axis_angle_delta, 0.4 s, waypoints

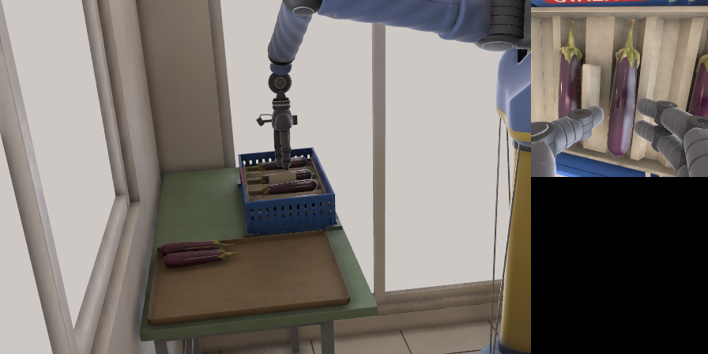R 81 -889 979, 19 6 -98, -90 -39 -20, 38, tips 0 -31 176, 15 30 178, -15 30 178. Base. Camera 2005 -267 1765, -87 -31 -38, -31 95 -7

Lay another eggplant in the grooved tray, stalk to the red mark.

position: 7.7 -1.7 4.1; rotation: -0.98 -0.22 0.00 14.7; gripper: 4.6; thumb: 0.0 -0.4 0.0; index: 0.0 0.4 0.0; middle: 0.0 0.3 0.0
base: 0.0 0.0 0.0
